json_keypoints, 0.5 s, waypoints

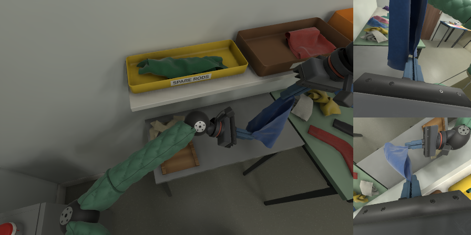R 649 -152 371, 25 23 -94, 20 94 29, 2. L 618 -91 190, -29 -90 -31, -95 31 0, 2. Base. Camera 417 211 748, 52 -9 -85, -21 -98 -3
{"right": {"points": [619.5, -180.2, 483.7, 647.3, -162.6, 367.8, 651.7, -142.1, 374.0]}, "left": {"points": [653.1, 17.1, 227.1, 607.5, -88.1, 190.0, 628.3, -94.8, 190.0]}, "base": [0.0, 0.0, 0.000]}

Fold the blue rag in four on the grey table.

{"right": {"points": [616.4, -183.9, 473.1, 643.0, -164.9, 357.2, 649.7, -147.1, 363.4]}, "left": {"points": [643.0, 33.5, 242.3, 609.6, -71.5, 193.8, 629.1, -76.0, 194.1]}, "base": [0.7, 0.0, 0.000]}
